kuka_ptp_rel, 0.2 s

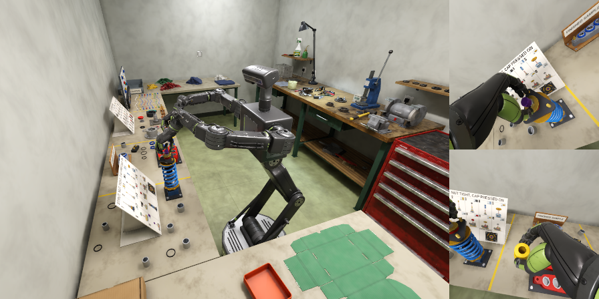R joints 109 84 -105 105 -85 48 -140, 496 -366 308, 9 49 -87, 98 -19 -1, 31, tips 16 22 124, 23 67 125, 6 68 125, -10 43 56, -22 42 51. L joints 101 -5 -92 70 65 -81 77, 552 -123 308, 0 1 -100, -100 1 0, 34, tips 15 -22 124, 23 -71 126, 6 -71 125, -10 -40 66, -22 -39 59. Torso joints 461. Base. Camera 607 951 929, -30 -80 -51, -94 35 0

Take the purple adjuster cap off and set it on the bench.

R: GRIP(16.4)
R: SET_thumb({thumb_x -0.9, thumb_y 0.8, thumb_z 0.1})
L: PTP_REL {A1 0.15, A2 0.17, A3 0.11, A4 0.27, A5 0.09, A6 -0.17, A7 0.03}
